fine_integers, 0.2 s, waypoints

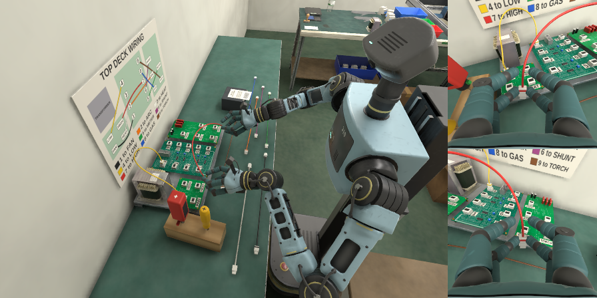R 510 -146 133, 90 13 -43, 21 -97 15, 18, tips 18 -18 131, 19 16 131, -19 13 130, -19 -11 130. L 520 139 132, 90 -14 -42, -23 -96 -16, 14, tips 19 17 131, 19 -13 131, -19 -11 131, -19 13 130. Base. Camera 379 620 822, 12 -67 -73, -98 -18 0
51005,-14590,13299,26084,4076,16751,1774,1831,-1769,13105,1857,1625,13088,-1857,1280,12990,-1857,-1129,13000,51960,13891,13174,-25972,4423,-16928,1357,1864,1685,13114,1857,-1291,13068,-1857,-1136,13065,-1857,1269,13025,0,0,0

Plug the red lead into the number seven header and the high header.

57392,-8199,13100,25085,965,18639,1835,1834,-1769,13107,1857,1631,13093,-1857,-2747,9927,-1857,2823,9931,56403,11494,12959,-25023,1039,-18686,1349,1864,1685,13116,1857,-1293,13064,-1857,3009,9706,-1857,-2868,9865,-7,-14,0
